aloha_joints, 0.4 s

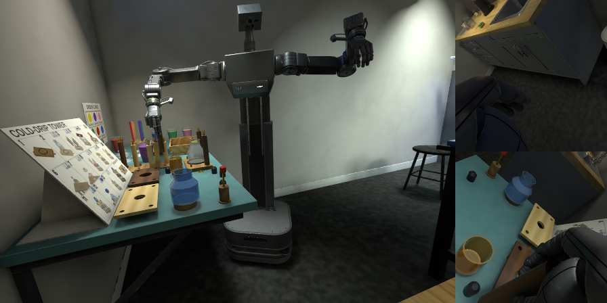R joints 92 79 -111 104 84 -35 2, 500 -367 925, 0 -1 -100, 91 41 -1, 17, tips 12 23 104, 20 53 105, 6 52 106, -9 34 48, -18 34 43. L joints -65 70 93 126 88 -81 16, 354 444 1129, 0 0 -100, -100 0 0, 81, tips 13 10 103, 18 -89 104, 3 -90 105, -11 -90 102, -24 -88 86. Torso joints 745. Base. Camera 1310 140 1032, -94 -23 -24, -22 97 -7
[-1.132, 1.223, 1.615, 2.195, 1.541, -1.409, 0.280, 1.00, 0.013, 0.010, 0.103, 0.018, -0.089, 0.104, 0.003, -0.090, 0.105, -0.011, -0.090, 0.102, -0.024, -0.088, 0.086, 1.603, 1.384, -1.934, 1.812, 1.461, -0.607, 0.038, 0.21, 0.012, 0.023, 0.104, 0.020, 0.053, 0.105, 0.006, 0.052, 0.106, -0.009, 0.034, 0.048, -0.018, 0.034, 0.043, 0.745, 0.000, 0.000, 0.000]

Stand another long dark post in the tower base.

[-1.132, 1.223, 1.615, 2.195, 1.541, -1.408, 0.280, 1.00, 0.013, 0.010, 0.103, 0.018, -0.089, 0.104, 0.003, -0.090, 0.105, -0.011, -0.090, 0.102, -0.024, -0.088, 0.086, 1.588, 1.212, -1.947, 2.015, 1.022, -0.679, 0.644, 0.03, 0.014, 0.038, 0.100, 0.019, 0.045, 0.102, 0.005, 0.044, 0.102, -0.009, 0.035, 0.047, -0.018, 0.035, 0.043, 0.745, 0.000, 0.000, 0.000]
